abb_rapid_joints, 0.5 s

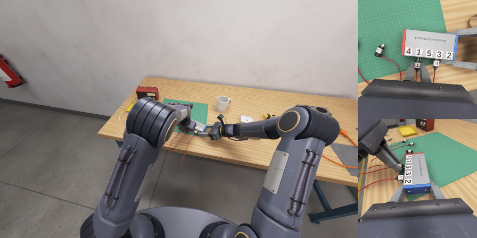R joints 4 46 -6 95 73 41 46, 586 -94 19, 40 75 -53, 88 -47 0, 61. L joints -46 54 -37 86 21 35 159, 570 0 29, 30 -15 -94, -45 -90 0, 14. Torso joints 471. Camera 55 6 636, 71 6 -71, 9 -100 0
T_ROB_R: MoveAbsJ [4.1,46.4,-6.4,95.0,73.2,41.4,46.2], vmax, fine, tool0;
T_ROB_R: g_MoveTo 60.6;
T_ROB_L: MoveAbsJ [-45.9,54.3,-37.3,86.1,21.5,35.1,159.0], vmax, fine, tool0;
T_ROB_L: g_MoveTo 13.9;
Set_torso [470.9];

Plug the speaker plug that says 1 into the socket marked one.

T_ROB_R: MoveAbsJ [4.1,46.5,-6.5,94.9,72.6,41.9,46.3], vmax, fine, tool0;
T_ROB_R: g_MoveTo 50.8;
T_ROB_L: MoveAbsJ [-45.6,54.9,-37.2,84.8,21.6,35.7,159.1], vmax, fine, tool0;
T_ROB_L: g_MoveTo 0.0;
